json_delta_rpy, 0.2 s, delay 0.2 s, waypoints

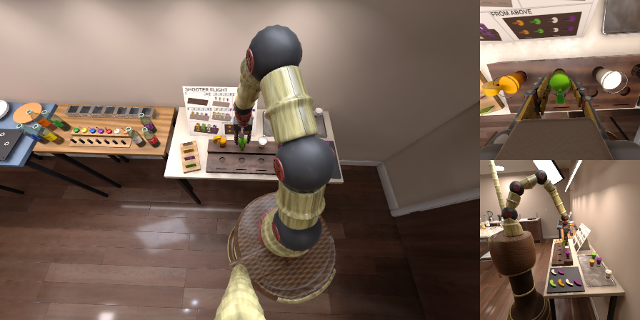R 549 -56 126, 0 0 -100, -41 -91 0, 48. Camera 37 167 1023, 40 -16 -90, -37 -93 0

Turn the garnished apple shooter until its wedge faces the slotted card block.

{"arm": {"position": {"x": 0.2, "y": 2.4, "z": 0.5}, "rotation": {"roll": 0.5, "pitch": 0.1, "yaw": -44.6}, "grip": 0.29}}
